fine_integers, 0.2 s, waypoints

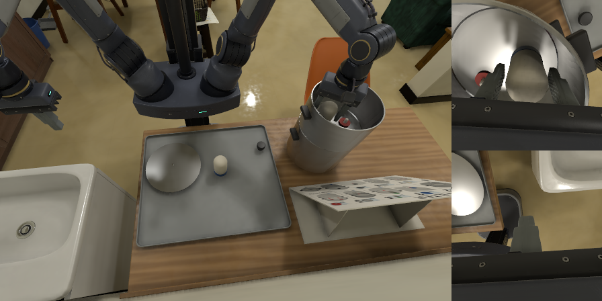R 398 -319 290, 0 0 -100, 0 -100 0, 0. L 394 449 240, 0 -1 -100, -55 -83 1, 59. Base. Camera 784 89 735, -50 6 -86, 11 99 1
39841,-31904,29019,31401,75,-12,0,39382,44924,24026,29950,-9012,26,5945,0,0,0

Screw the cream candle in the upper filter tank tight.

39864,-31891,29013,31414,76,-12,13,39394,44924,24053,30973,-4351,43,4145,-6,0,3
